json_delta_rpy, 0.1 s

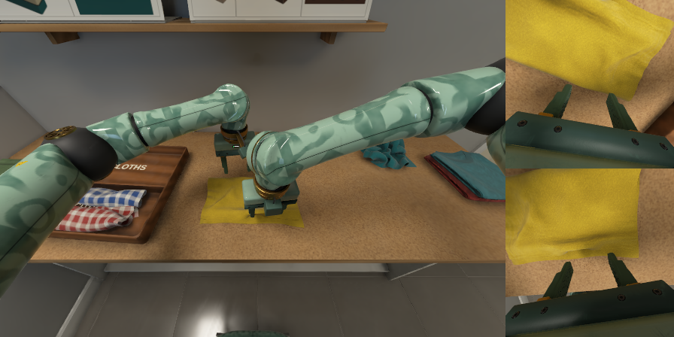R 418 -35 882, 12 1 -99, 12 -99 1, 62. L 568 49 883, 0 1 -100, -14 99 1, 62. Base. Head 0 46. Camera 194 0 1267, 70 0 -72, 0 -100 0

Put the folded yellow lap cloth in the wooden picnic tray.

{"right": {"position": {"x": 0.4, "y": 8.2, "z": -4.2}, "rotation": {"roll": 0.4, "pitch": 0.1, "yaw": -1.7}}, "left": {"position": {"x": 0.6, "y": -8.9, "z": -4.5}, "rotation": {"roll": -0.2, "pitch": 0.0, "yaw": -1.8}}}
